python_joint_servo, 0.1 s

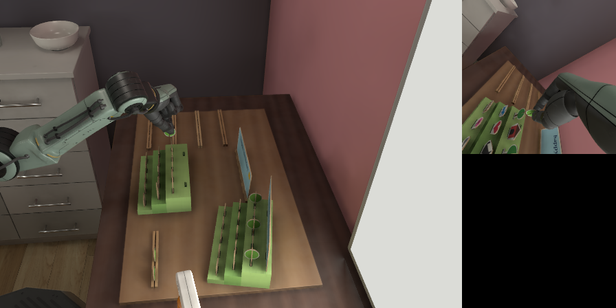R joints 52 15 110 46 -96 -73, 520 -303 152, 32 -16 -93, 82 54 19, 0, tips 20 47 148, 23 63 150, 8 54 75, -13 52 67. Torso joints 719. Base. Camera -143 -947 797, 65 43 -63, 58 -82 3
arm.servo_j([0.903, 0.257, 1.914, 0.796, -1.672, -1.274])
arm.gripper.move(0.000)
arm.move_thumb(0.020, 0.047, 0.148)
arm.move_index(0.023, 0.063, 0.150)
arm.move_middle(0.008, 0.054, 0.075)
arm.move_ring(-0.013, 0.052, 0.067)
torso.move(0.719)
base.move(0.000, 0.000, 0.000)

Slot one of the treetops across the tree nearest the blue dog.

arm.servo_j([0.884, 0.253, 1.897, 0.788, -1.645, -1.275])
arm.move_thumb(0.021, 0.058, 0.145)
arm.move_index(0.024, 0.052, 0.146)
arm.move_middle(0.008, 0.053, 0.076)
base.move(0.000, 0.000, 0.001)
